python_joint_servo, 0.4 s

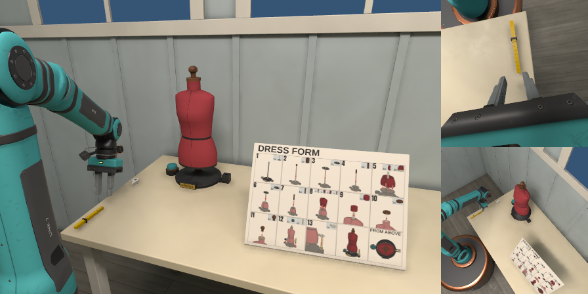R joints 3 -2 124 6 76 16, 505 0 64, -32 12 -94, 36 93 -1, 34. Base. Camera -418 -327 582, 92 -9 -37, -10 -99 -2
arm.servo_j([0.050, -0.029, 2.172, 0.104, 1.325, 0.279])
arm.gripper.move(0.034)
base.move(0.000, 0.000, 0.000)

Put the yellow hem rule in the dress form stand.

arm.servo_j([0.024, -0.060, 2.218, 0.145, 1.313, 0.358])
